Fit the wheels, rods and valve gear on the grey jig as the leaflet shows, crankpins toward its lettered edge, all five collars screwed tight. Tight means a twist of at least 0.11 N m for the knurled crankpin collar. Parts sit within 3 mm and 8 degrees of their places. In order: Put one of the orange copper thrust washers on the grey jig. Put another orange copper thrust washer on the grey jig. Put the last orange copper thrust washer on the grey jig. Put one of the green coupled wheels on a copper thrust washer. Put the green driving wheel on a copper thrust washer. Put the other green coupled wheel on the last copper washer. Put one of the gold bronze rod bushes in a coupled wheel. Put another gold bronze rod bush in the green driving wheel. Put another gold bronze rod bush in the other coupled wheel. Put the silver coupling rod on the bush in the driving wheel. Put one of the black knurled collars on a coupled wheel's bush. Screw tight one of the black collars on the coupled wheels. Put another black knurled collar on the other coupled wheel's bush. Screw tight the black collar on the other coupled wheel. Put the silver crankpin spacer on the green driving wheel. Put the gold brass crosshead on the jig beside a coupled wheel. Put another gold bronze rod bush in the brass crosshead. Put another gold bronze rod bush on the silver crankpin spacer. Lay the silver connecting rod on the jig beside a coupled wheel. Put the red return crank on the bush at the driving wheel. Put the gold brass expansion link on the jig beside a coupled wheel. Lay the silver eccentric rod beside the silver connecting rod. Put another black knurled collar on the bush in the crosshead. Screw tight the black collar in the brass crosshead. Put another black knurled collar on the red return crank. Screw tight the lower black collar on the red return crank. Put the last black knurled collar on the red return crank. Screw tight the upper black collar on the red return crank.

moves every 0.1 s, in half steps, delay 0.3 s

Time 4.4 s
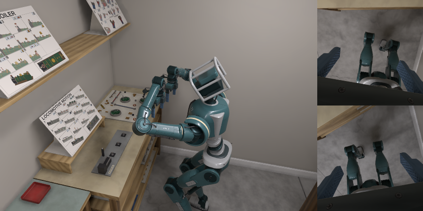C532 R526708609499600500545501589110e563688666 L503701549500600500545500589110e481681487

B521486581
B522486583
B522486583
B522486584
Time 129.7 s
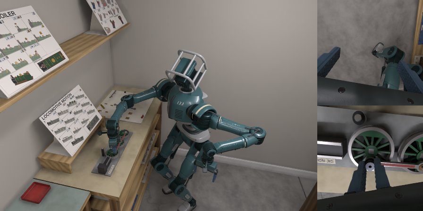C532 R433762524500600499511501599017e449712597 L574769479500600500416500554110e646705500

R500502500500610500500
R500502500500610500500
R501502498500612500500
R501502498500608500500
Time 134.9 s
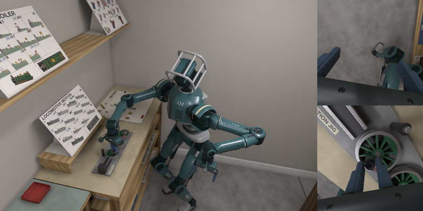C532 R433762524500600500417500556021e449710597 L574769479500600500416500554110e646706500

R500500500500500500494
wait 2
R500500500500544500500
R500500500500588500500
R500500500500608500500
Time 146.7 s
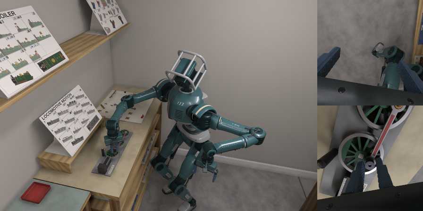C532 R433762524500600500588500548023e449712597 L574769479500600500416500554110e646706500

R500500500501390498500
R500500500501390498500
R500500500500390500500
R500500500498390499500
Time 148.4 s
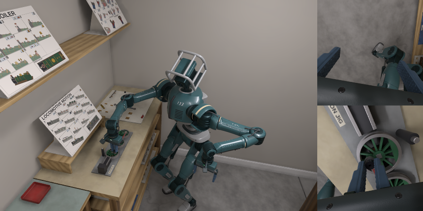C532 R433762524500600499410501543017e449711597 L574769479500600500416500554110e646706500

R500500500502610501500
R500500500502612501500
R500500500500610500500
R500500500500610500500
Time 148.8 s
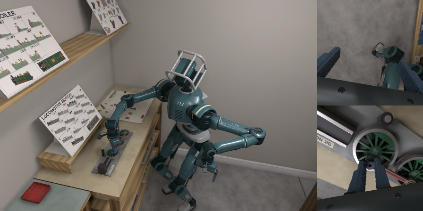C532 R433762524501600499459501591017e449711597 L574769479500600500416500554110e646706500

R500500500502612501500
R500500500502612501500
R500500500502610501500
R500500500500612500500
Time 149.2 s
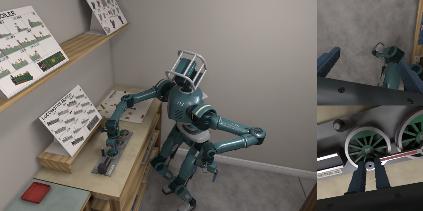C532 R433762524501600499536501593017e449712598 L574769479500600500416500554110e646706500

R500500500500610500500
R500500500502610501500e504514499
R500500500502612501500
R500500500502610501500
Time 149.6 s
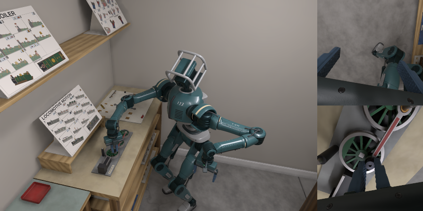C532 R433762524500600499592500538017e449712597 L574769479500600500416500554110e646706500

R500500500500612500500
R500500500500612500500
R500500500500612500500
R500500500502610501500
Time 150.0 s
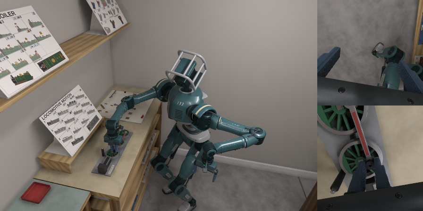C532 R433762524500600500592500461017e449714597 L574769479500600500416500554110e646706500

R500500500502610501500
R500500500500610500500
R500500500500610500500
R500500500500610500500
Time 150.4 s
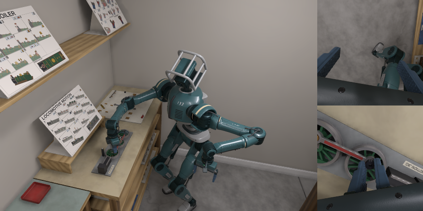C532 R433762524500600500526500403017e450716597 L574769479500600500416500554110e646706500

R500500500502610501500
R500500500502612501500
R500500500500610500500
R501500498500602500514
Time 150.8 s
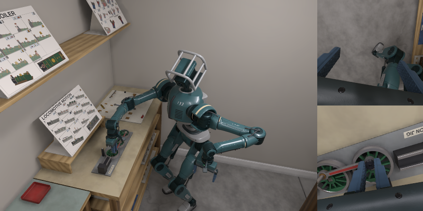C532 R433762524500600499459499409017e450717597 L574769479500600500416500554110e646706500

R501500498500564500506
R502500501500512500500
R502500501500456500500
R500500500501414498500
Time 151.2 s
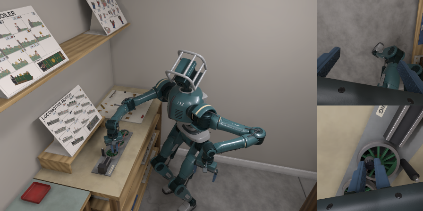C532 R433762524500600499406500465021e450718596 L574769479500600500416500554110e646706500

R500498500500394500500
R500500500500390500500
R500500500500390500500
R498500499498390499500
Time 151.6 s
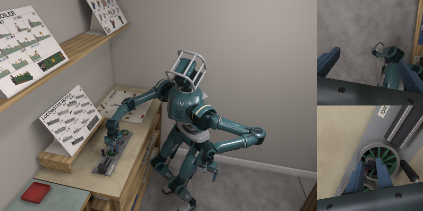C532 R433762524501600500422500438023e450717596 L574769479500600500416500554110e646706500

R500500500498390499500
R499500502500390500500
R500500500500388500500
R500500500500390500500
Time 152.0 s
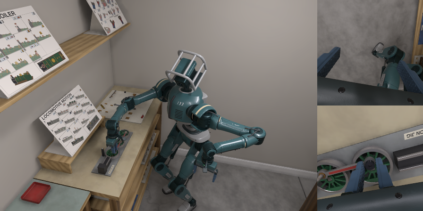C532 R433762524500600499489499401023e450715597 L574769479500600500416500554110e646706500

R500500500500392500500e500500500
R500500500500390500500
R500500500499390498500
R498498499499390498500
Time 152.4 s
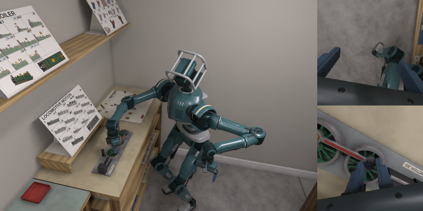C532 R433762524500600500563500422023e449714597 L574769479500600500416500554110e646706500

R500500500500392500500
R500500500500390500500
R500500500500388500500
R500500500498390499500
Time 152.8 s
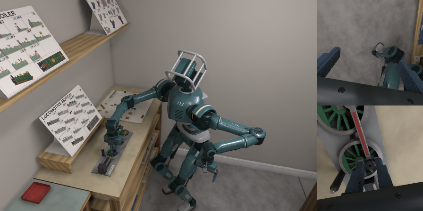C532 R433762524501600499598499481023e449714597 L574769479500600500416500554110e646706500

R500500500498390499500
R500500500500392500500
R500500500500392500500
R500500500501390498500
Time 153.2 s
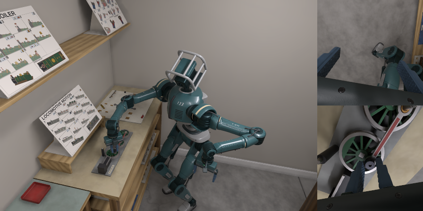C532 R433762524500600499582500557023e449712597 L574769479500600500416500554110e646706500

R500500500501390498500
R500500500500390500500
R500500500498390499500
R500500500498390499500
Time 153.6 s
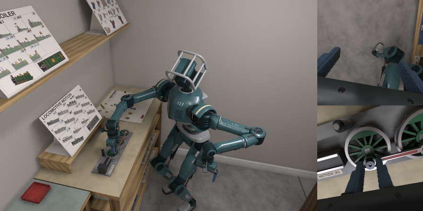C532 R433762524500600499519500598023e449711597 L574769479500600500416500554110e646706500

R500500500500390500500
R500500500500396500484
R500500500500430500500
R500500500500468500500
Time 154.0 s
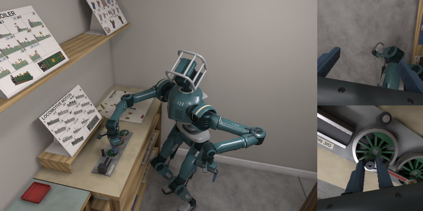C532 R433762524501600499443501582023e449710598 L574769479500600500416500554110e646706500

hold
hold
hold
R500500500500500500500
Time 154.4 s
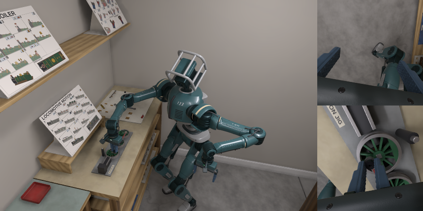C532 R433762524500600499410501543017e449710597 L574769479500600500416500554110e646706500

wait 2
R500500500500544500500
R500500500500588500500
R500500500500608500500e501510498
R500500500502612501500
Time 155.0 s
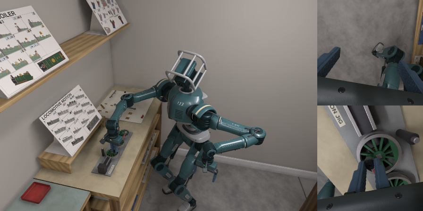C532 R433762524500600499411501545016e449710597 L574769479500600500416500554110e646706500

R500500500502612501500
R500500500500612500500
R500500500500612500500
R500500500502610501500
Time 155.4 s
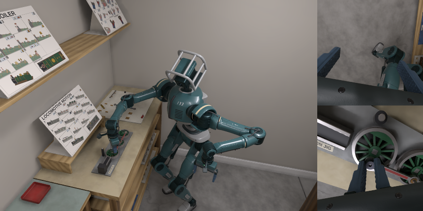C532 R433762524500600500477500597016e449711597 L574769479500600500416500554110e646706500

R500500500502610501500
R500500500500610500500
R500500500500610500500
R500500500502610501500
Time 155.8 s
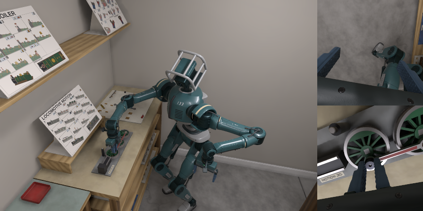C532 R433762524500600500554500584016e449712597 L574769479500600500416500554110e646706500

R500500500502610501500
R500500500502612501500
R500500500500612500500
R500500500500612500500
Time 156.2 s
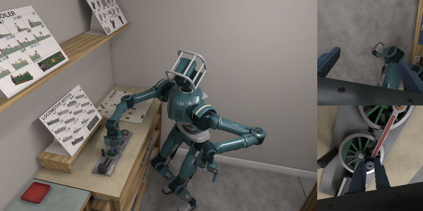C532 R433762524500600499598500521016e449713597 L574769479500600500416500554110e646706500

R500500500500612500500e502514501
R500500500502612501500
R500500500502610501500
R500500500500612500500
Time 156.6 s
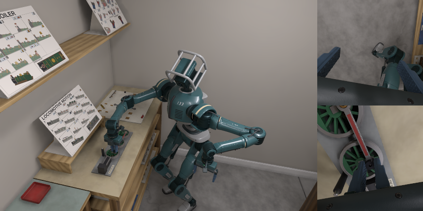C532 R433762524500600499583499444016e449714597 L574769479500600500416500554110e646706500

R500500500500610500500
R500500500500606500500
R500500500502590501500
R500498500500568500500
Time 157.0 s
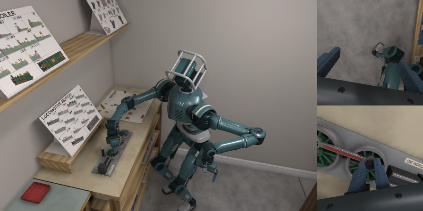C532 R433762524500600499518499402016e450716597 L574769479500600500416500554110e646706500

R500498500500558500500
R500498500500556500500
R500498500500556500500
R500498500500556500500
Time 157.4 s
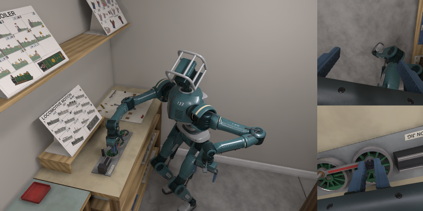C532 R433762524500600499464499407016e450717597 L574769479500600500416500554110e646706500

R500498500502556501500
R500498500502552501500
R500498500500534500500
hold
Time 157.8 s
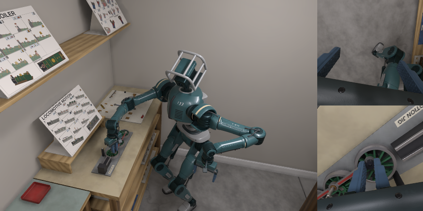C532 R433762524500600499430500428017e450717597 L573769479500600500416500554110e646706500

hold
hold
hold
hold
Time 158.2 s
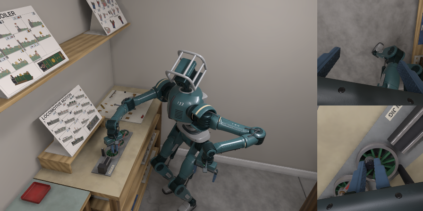C532 R433762524500600499421500439017e450718597 L574769479500600500416500554110e646706500

hold
hold
R500498500500502500514
R500498500500502500507
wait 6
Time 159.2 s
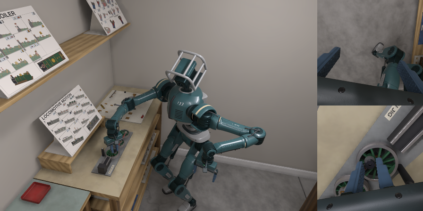C532 R433761524500600499420500440024e450717597 L574769479500600500416500554110e646706500

hold
R502502501
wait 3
R498488499
R499474504
R499456527500494500500
R499448558500490500505
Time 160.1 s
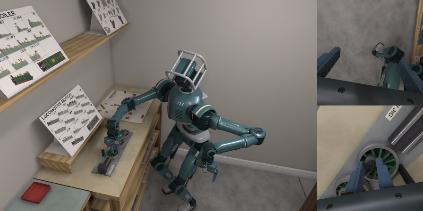C532 R433762524500600499420500440024e450718597 L574769479500600500416500554110e646706500

R496458592500484500500e460484595
R498478617501478498500e459480624
R498494630501472498500e467484630
R499500634502470499500
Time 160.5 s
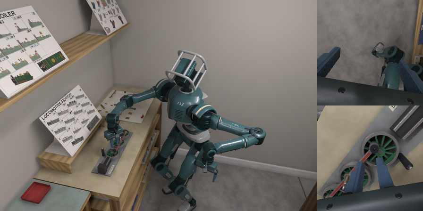C532 R432752535500600499424499434029e444714608 L574769479500600500416500554110e646706500

R499502634502466499500
R497502634503464497500
R498500632501460496500
R497500634501458498500
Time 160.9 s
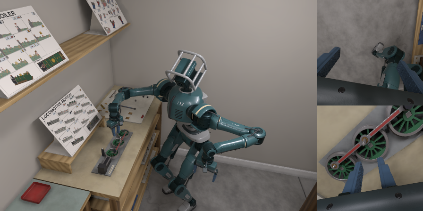C532 R432751559499600499437499422029e440712628 L574769479500600500416500554110e646706500

R497500634501456498500
R498500632502456499500
R497502634502454499500
R498500632500452500500
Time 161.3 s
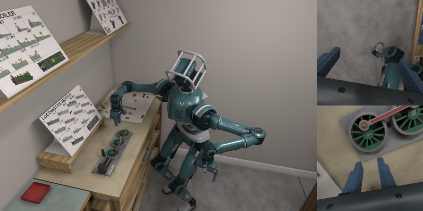C532 R430751589500600499466499406029e444712661 L574769479500600500416500554110e646706500

R498500632500450500500
R498500632501450498500
R498500630501450498500
R498500632500450500500
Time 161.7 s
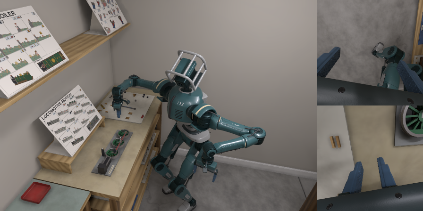C532 R429751617499600500500500400029e458709685 L574769479500600500416500554110e646706500

R499500628500450500500
R498500630502452501500
R496500629500452500500
R498498632500452500500e575480528
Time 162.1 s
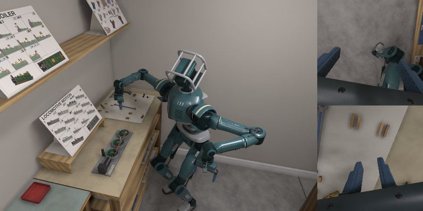C532 R428751645499600500535500406029e477702701 L574769479500600500416500554110e646706500

R498498630500452500500
R496500629500454500500
R498500632500456500500
R498500632502456501500e535494507
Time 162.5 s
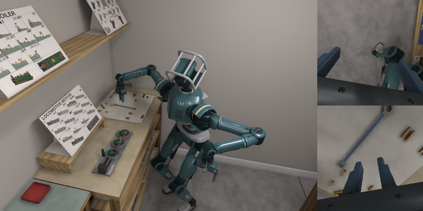C532 R427751668499600500561500421029e490698707 L574769479500600500416500554110e646706500

R498500630502458501500e528498505
R498500630500462500500e512504503
R496500629500466500500
R496500623500470500500
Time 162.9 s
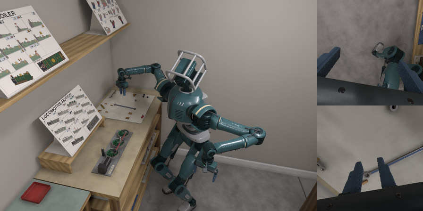C532 R426751696499600500582501443029e500695710 L574769479500600500416500554110e646706500

R497506613502474501500
R498514599502478501500
R497526580502482501500
R497536557500486500500
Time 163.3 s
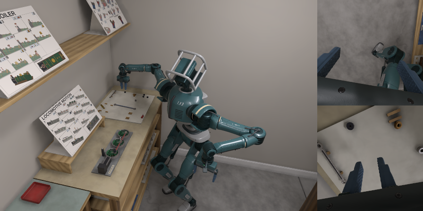C532 R425752725499600499594501465029e499696710 L574769479500600500416500554110e646706500

R498540532
R498538516502494501500
R498528506e498510499
R498518499e500508500
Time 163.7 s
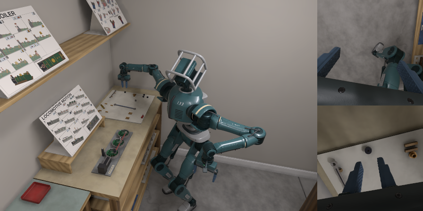C532 R425757738499600499597501475029e495698709 L574769479500600500416500554110e646706500

R500510500e500504500
Re500500500
R500502500
hold
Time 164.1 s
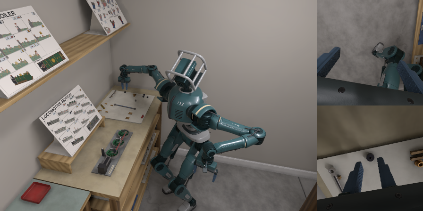C532 R425763739498600500597502477029e493700709 L574769479500600500416500554110e646706500

hold
hold
R501512498
R501524498
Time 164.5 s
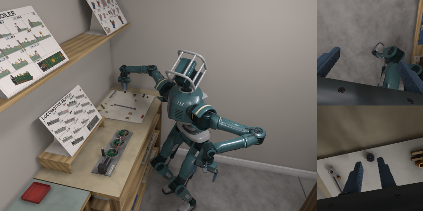C532 R425763739498600500597501477029e493700709 L574769479500600500416500554110e646706500

R500532500
R500530500
R500524500
R500518500
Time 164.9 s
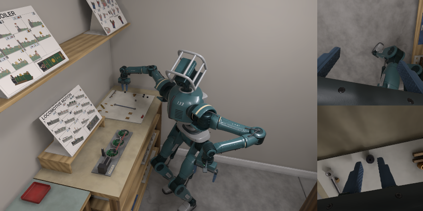C532 R425767738498600500597501476029e493700708 L574769479500600500416500554110e646706500

hold
hold
R500500500
R500500500500500500478
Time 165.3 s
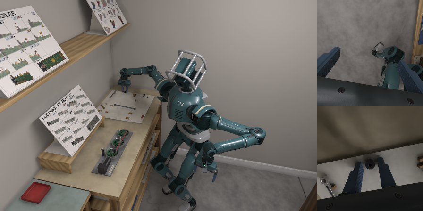C532 R425771739498600500597501476029e492701708 L574769479500600500416500554110e646706500

hold
hold
hold
hold
hold
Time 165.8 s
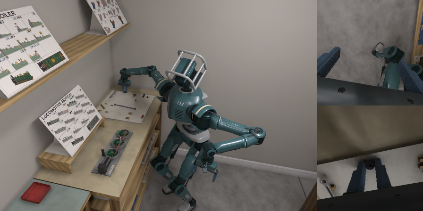C532 R425771739498600500597501476018e492701708 L574769479500600500416500554110e646706500

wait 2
R500494500
R501484498
R502456492500496500500
R502432478500490500500
R505428441500480500500e539486508
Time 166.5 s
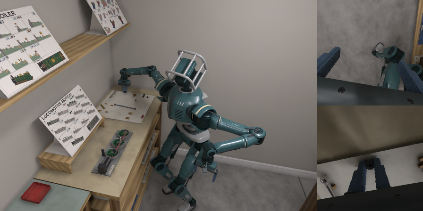C532 R425770738498600500597501476017e493700708 L574769479500600500416500554110e646706500

R509440405498472499500e541486509
R511464381498466499500e542490507
R514488371499460498500e530492504
R515500365499454498500e518498503
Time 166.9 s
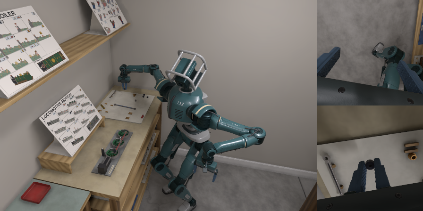C532 R426756727498600500599502490017e500697710 L574769479500600500416500554110e646706500

R515500367498452499500e504502501
R513500365498448499500
R513502365498446499500
R514504363499442498500
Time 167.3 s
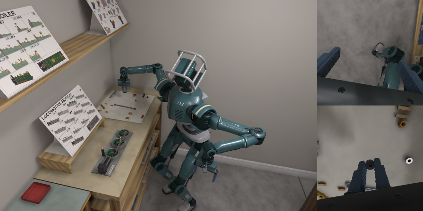C532 R430754700499600500598501521017e504696711 L574769479500600500416500554110e646706500

R513502365499442498500
R515502367498442499500e443518487
R515500367498440499500
R513500365498438499500
